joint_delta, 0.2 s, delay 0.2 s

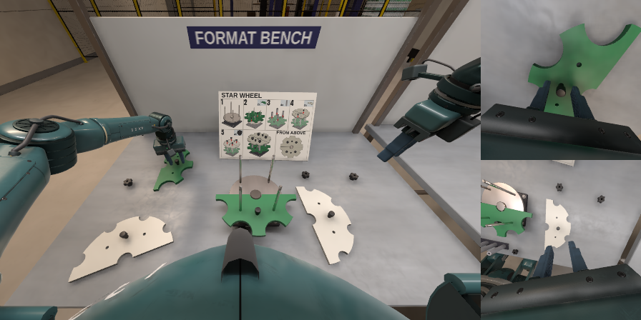R joints 117 78 -95 119 -76 99 18, 371 -332 306, 11 6 -99, 42 -91 -1, 30. L joints 85 28 -115 50 -78 63 -145, 613 283 34, 7 2 -100, -24 97 0, 40. Torso joints 413. Base. Head 0 45. Camera 111 0 543, 71 0 -71, 0 -100 0

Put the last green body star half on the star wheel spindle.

R500500500500500500500501 L500500500500500500500460 E500499
